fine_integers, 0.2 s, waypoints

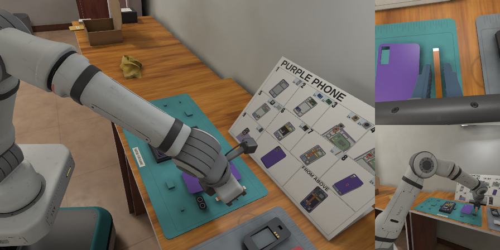R 696 -126 25, 51 20 -84, 37 -93 0, 17. Base. Camera 529 -441 513, 9 75 -66, 100 -7 6
69571,-12633,2508,-28579,-5497,-8509,1732,0,0,0

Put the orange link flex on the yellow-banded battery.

69586,-12633,2181,-28576,-5505,-8503,1732,-4,1,0
